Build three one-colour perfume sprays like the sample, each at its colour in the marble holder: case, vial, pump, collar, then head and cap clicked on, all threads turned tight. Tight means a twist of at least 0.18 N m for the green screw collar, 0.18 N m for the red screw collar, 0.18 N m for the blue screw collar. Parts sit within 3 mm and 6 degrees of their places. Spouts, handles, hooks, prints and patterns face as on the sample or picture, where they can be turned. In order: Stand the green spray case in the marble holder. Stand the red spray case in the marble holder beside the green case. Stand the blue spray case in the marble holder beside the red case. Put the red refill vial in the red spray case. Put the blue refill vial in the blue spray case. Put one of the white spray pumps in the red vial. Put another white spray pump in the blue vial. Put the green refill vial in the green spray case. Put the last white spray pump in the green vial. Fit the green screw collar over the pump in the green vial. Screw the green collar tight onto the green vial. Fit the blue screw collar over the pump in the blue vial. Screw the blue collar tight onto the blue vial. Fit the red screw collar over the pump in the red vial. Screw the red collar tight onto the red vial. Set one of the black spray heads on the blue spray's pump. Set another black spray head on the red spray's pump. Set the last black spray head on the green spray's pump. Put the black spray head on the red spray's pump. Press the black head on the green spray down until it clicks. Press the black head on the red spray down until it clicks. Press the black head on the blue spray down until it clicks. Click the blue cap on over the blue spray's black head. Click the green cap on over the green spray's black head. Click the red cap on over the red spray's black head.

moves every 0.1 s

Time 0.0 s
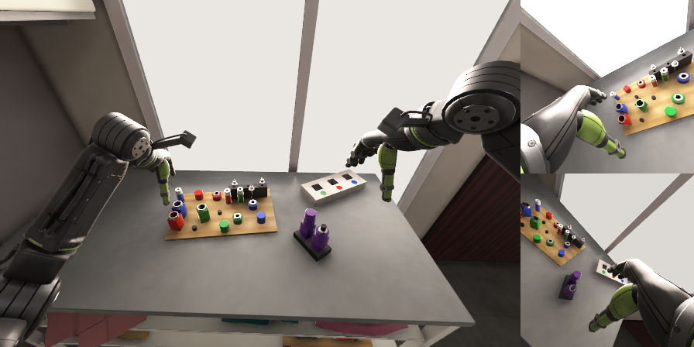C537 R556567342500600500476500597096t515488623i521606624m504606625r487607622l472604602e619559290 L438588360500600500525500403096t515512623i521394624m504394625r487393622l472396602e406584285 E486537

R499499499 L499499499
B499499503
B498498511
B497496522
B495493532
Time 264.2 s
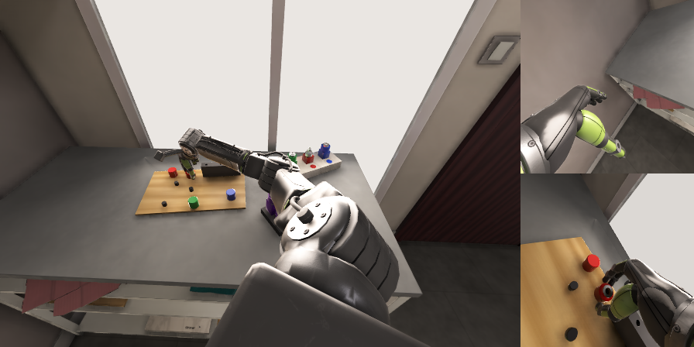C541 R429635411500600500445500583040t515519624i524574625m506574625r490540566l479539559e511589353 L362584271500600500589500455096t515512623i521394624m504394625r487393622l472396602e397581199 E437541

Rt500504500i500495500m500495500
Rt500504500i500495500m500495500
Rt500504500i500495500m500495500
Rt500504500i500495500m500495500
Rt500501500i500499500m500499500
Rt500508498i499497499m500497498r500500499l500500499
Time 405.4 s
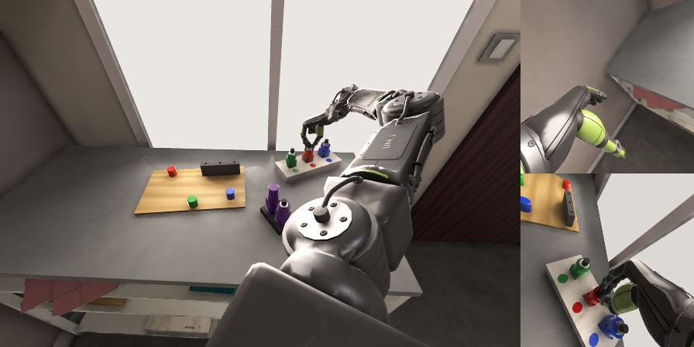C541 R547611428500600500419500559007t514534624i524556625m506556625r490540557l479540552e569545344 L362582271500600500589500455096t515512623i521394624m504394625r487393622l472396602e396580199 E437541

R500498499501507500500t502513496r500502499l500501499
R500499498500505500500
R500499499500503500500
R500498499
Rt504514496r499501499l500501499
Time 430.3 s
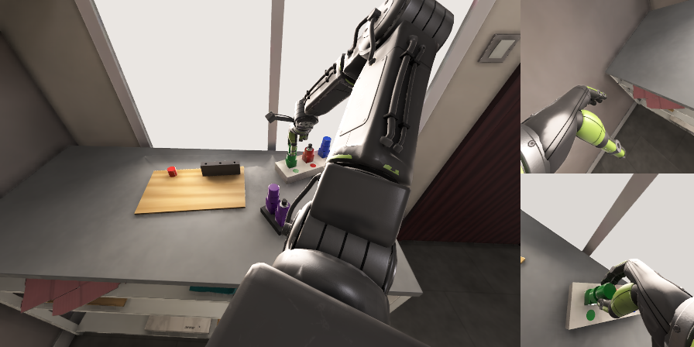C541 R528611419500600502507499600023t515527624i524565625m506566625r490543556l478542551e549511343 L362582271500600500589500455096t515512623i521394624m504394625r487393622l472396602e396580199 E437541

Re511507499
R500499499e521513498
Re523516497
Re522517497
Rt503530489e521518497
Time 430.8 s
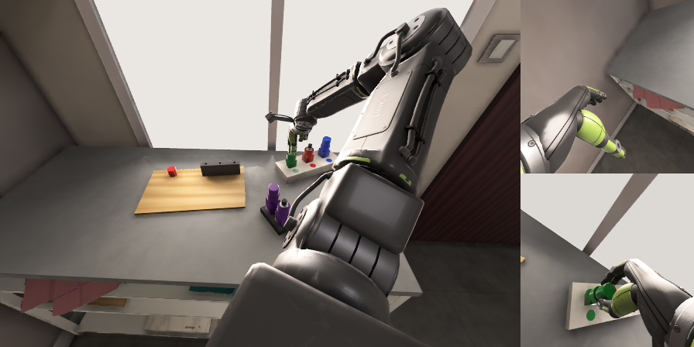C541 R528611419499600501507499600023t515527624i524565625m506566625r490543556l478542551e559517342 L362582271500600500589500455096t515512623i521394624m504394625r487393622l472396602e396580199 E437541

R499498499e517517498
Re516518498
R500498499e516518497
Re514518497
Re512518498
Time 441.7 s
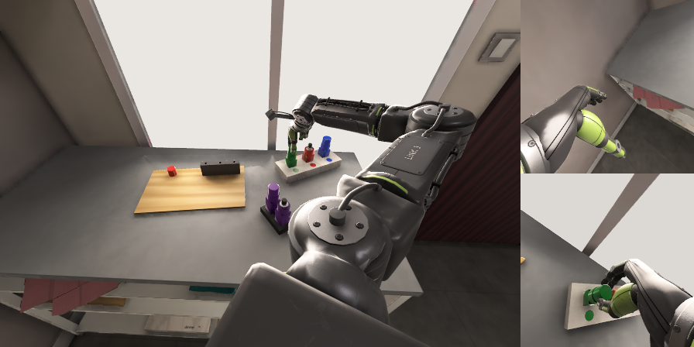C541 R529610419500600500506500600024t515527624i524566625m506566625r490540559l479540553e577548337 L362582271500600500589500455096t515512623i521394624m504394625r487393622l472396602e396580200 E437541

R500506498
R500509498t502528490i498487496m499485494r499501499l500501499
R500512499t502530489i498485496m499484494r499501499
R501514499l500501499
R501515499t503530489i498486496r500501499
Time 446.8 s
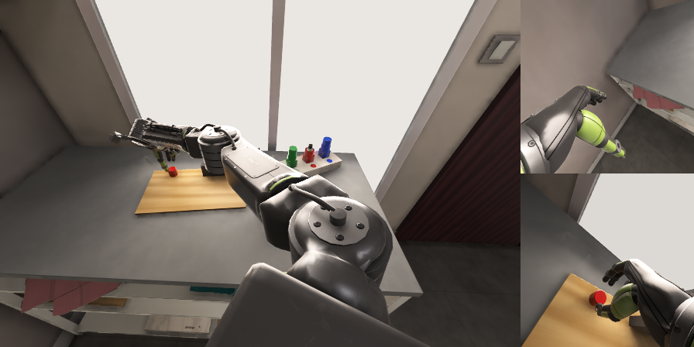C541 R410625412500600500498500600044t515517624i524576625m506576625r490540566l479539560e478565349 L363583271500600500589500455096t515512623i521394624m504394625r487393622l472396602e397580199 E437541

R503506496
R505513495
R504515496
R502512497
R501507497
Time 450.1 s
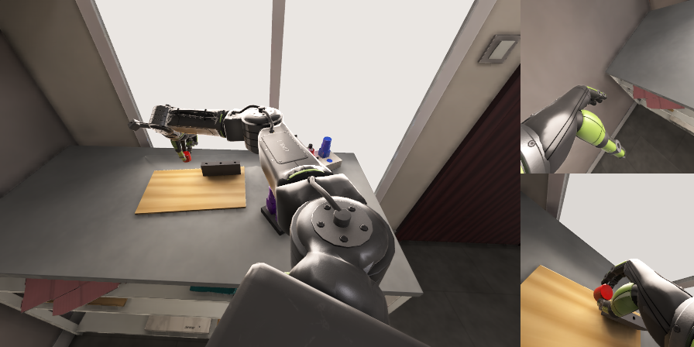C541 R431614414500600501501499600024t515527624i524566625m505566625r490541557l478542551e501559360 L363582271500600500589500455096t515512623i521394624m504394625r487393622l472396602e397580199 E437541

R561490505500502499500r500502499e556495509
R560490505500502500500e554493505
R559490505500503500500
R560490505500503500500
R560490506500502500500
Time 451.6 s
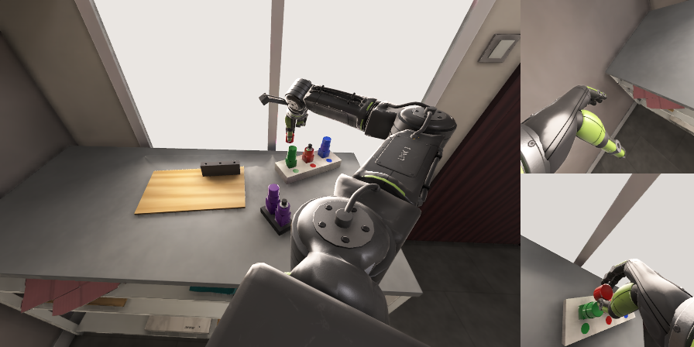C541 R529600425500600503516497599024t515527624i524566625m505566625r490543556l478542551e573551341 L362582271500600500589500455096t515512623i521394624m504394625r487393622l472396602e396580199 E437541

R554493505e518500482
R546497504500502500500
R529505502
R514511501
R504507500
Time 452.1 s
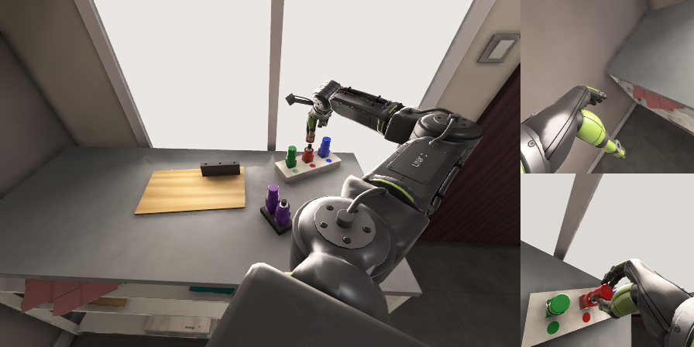C541 R546603428500600503518497598024t515527624i524566625m505566625r490543556l478542551e580551335 L362583271500600500589500455096t515512623i521394624m504394625r487393622l472396602e396580199 E437541

R501501499
hold
hold
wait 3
R501505498499501500500
R502512497
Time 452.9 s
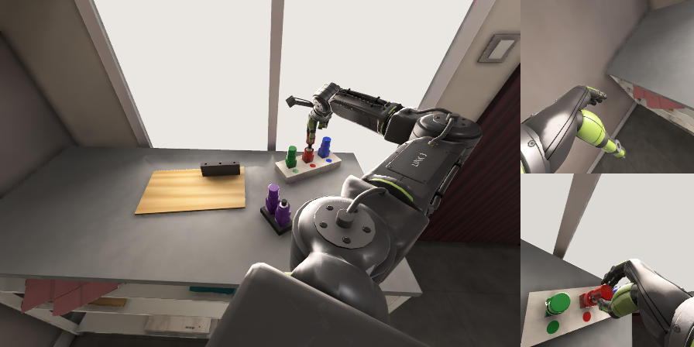C541 R547605427500600502519498598024t515527624i524566625m505566625r490543556l478542551e580551335 L362583271500600500589500455096t515512623i521394624m504394625r487393622l472396602e396580199 E437541

R501515497499500500500
R501513498
R500507498
hold
hold
hold
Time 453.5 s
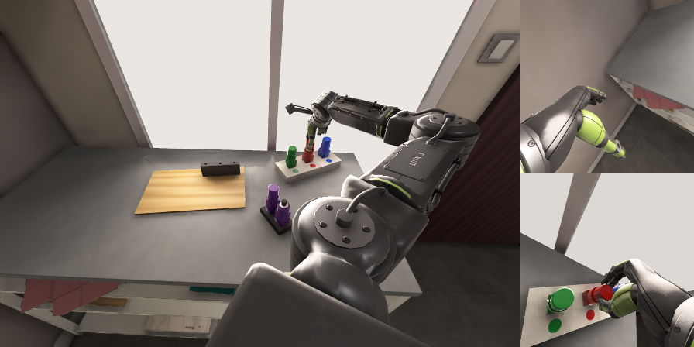C541 R547610427500600501519499598024t515527624i524566625m505566625r490543556l478542551e579551335 L362583271500600500589500455096t515512623i521394624m504394625r487393622l472396602e396580199 E437541

hold
hold
R500499499
hold
hold
Rt500520494i498489497m501491497
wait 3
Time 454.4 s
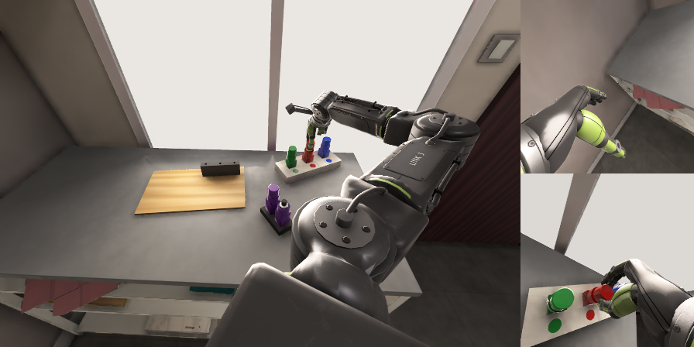C541 R547610427500600501519499598024t514527624i524566625m507567625r490543556l478542551e579551335 L362583271500600500589500455096t515512623i521394624m504394625r487393622l472396602e396580199 E437541

hold
R500499500
hold
R500500499
R500501499
R500501499
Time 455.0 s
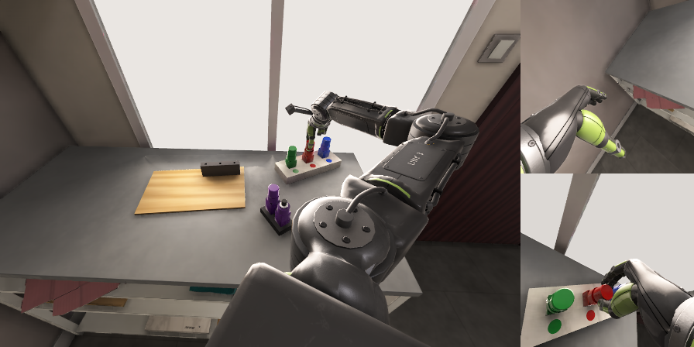C541 R547610427500600501519499598024t514527624i524566625m507567625r490543556l478542551e579551335 L362583271500600500589500455096t515512623i521394624m504394625r487393622l472396602e396580199 E437541

R500501499
hold
Rt503520494
hold
hold
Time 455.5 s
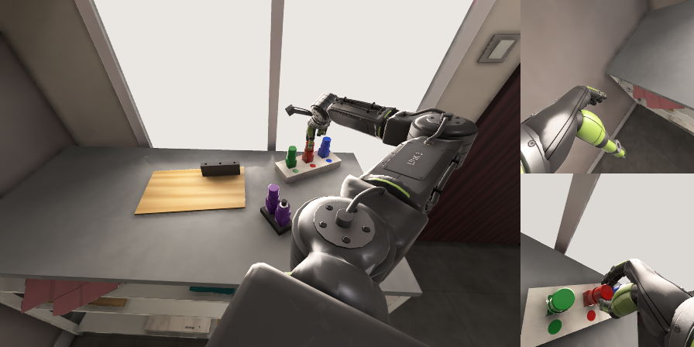C541 R547611427500600501519499598025t515527624i524566625m507567625r490543556l478542551e579551335 L362583271500600500589500455096t515512623i521394624m504394625r487393622l472396602e396580199 E437541

hold
hold
hold
R500503498t503527491i498486496m499487495
R500506498t503529490i498485495m499486495
R500507499t503529489
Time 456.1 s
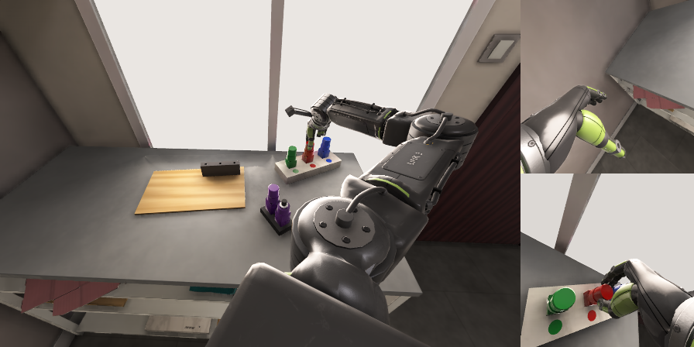C541 R547612427500600502519498598024t515527624i524566625m506566625r490543556l478542551e579552336 L362583271500600500589500455096t515512623i521394624m504394625r487393622l472396602e396580200 E437541

R501510499m500486495
R501513499
R501515499499500500500
R501515499
R500513499
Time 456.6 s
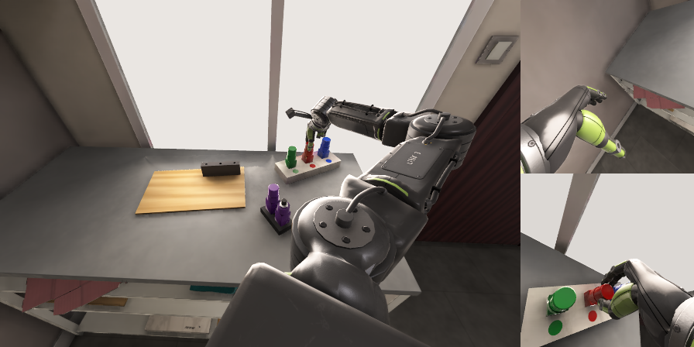C541 R547613429499600503519497598024t515527624i524565625m506566624r490543556l478542551e579552337 L362583272500600500589500455096t515512623i521394624m504394625r487393622l472396602e396581201 E437541

R500506499
R500500499
R500500499
R500500498t504530489i498487496
hold
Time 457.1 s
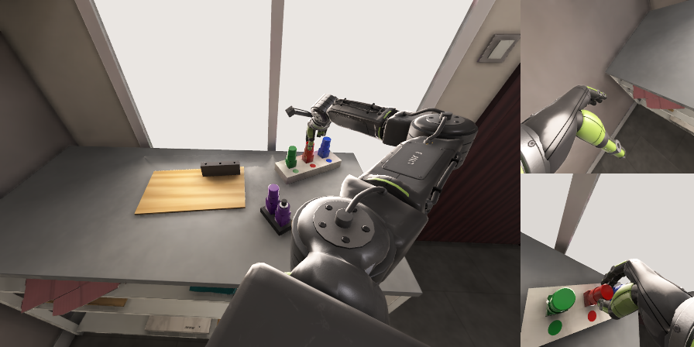C541 R547612428500600502519498598024t515526624i524565625m507566625r490543556l478542551e579551335 L362583271500600500589500455096t515512623i521394624m504394625r487393622l472396602e396580200 E437541

hold
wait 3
Rt501516496i499493498m499493497
R500501499500499500500t499500500i500499500m500499500
Rt500498500i500502500m500502500
R500499498499499500500t500496500i500504500m501504500
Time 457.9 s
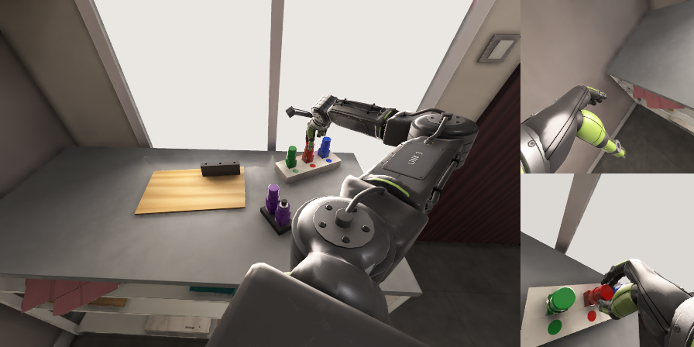C541 R547612428500600502518498598028t515524624i524567625m506567625r490543556l478542551e579551335 L362583271500600500589500455096t515512623i521394624m504394625r487393622l472396602e396580200 E437541

R500492498t500491500i500511500m500511500r500499502l500499501
R500481498500500500500t500478500i500526500m500525500r500497503l500500503e502503498
R499469493501501500500t500481500i499520500m500521500r500499505l500499503e504500495
R498462486500501500500t501488500i499512500m500512500r500499503l501498506e507497491
R496465474r500501505
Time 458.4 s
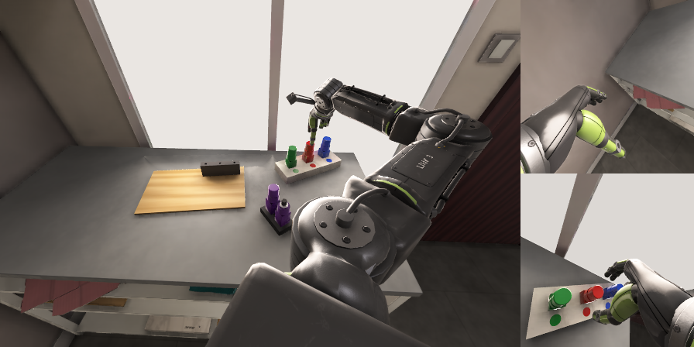C541 R546601424500600501518499598071t515504624i524590625m507591625r490541560l478541555e581551332 L362583271500600500589500455096t515512623i521394624m504394625r487393622l472396602e396580199 E437541

R493470464r500499505l500500503
R492474459499501500500r500499505l500500502
R492476458
R493479460
R494481464
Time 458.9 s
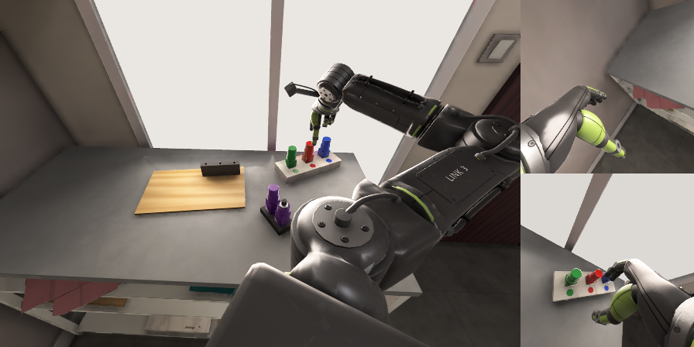C541 R543587404500600501519499598071t515503624i524590625m507590625r490540566l478540559e589548321 L362583271500600500589500455096t515512623i521394624m504394625r487393622l472396602e396580199 E437541

R495485473l501499501e506502489
R496490482e503502494
R498495491
hold
hold
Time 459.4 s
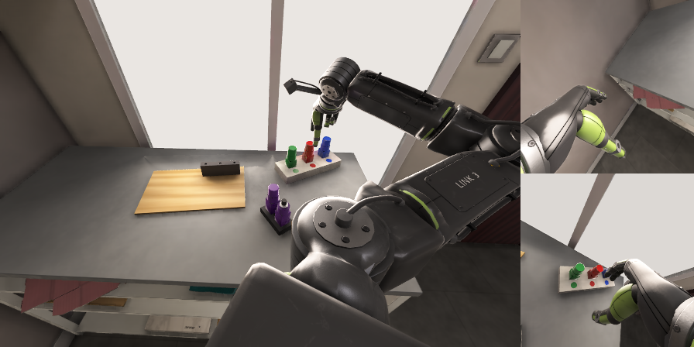C541 R541582395500600500519500598071t515503624i524590625m507590625r490540566l479539560e591548317 L362582271500600500589500455096t515512623i521394624m504394625r487393622l472396602e396580200 E437541

hold
hold
hold
R499499499
hold
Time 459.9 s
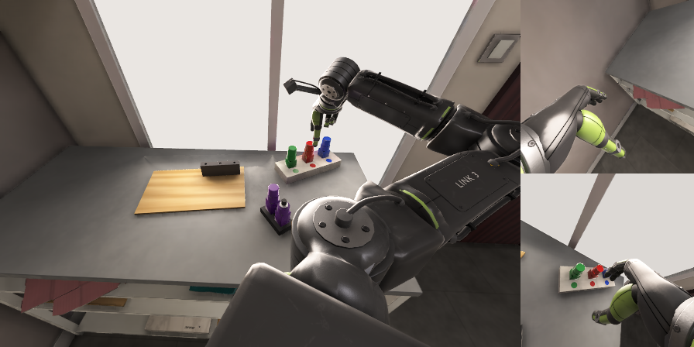C541 R541582396500600500519500598071t515503624i524590625m507590625r490540566l479539560e591548318 L362582271500600500589500455096t515512623i521394624m504394625r487393622l472396602e396580200 E437541

hold
hold
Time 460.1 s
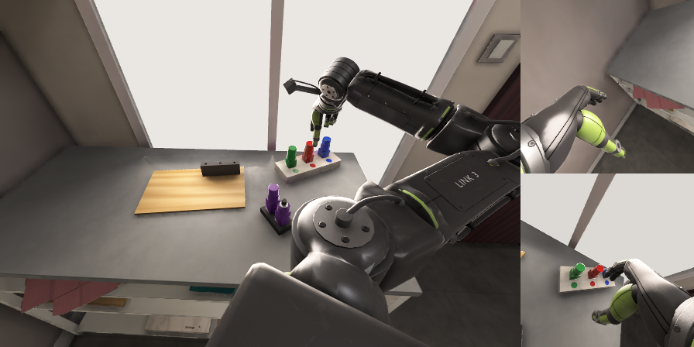C541 R541582396500600500519500598071t515503624i524590625m507590625r490540566l479539560e591548318 L362582271500600500589500455096t515512623i521394624m504394625r487393622l472396602e396580200 E437541

hold
hold
hold
hold
hold
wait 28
done
